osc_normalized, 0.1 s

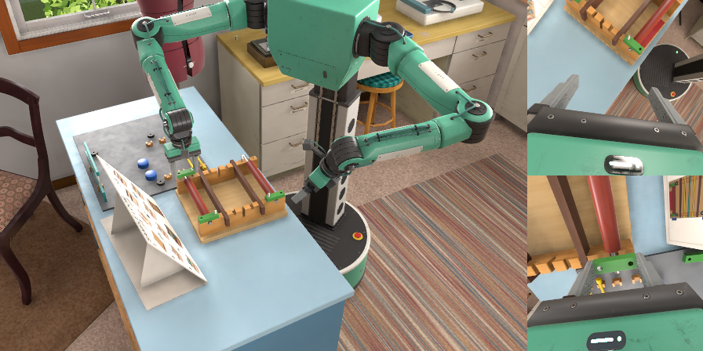R 588 -207 109, 0 0 -100, 85 -53 0, 63. L 562 245 237, -2 -53 -85, -100 4 1, 110. Base. Camera 1602 760 1267, -64 -41 -65, -54 84 0

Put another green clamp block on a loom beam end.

[-0.002, 0.000, -0.021, 0.000, 0.000, 0.000, 0.04, 0.000, 0.000, 0.000, 0.000, 0.000, 0.000, -1.00, 0.000, 0.000, 0.000]
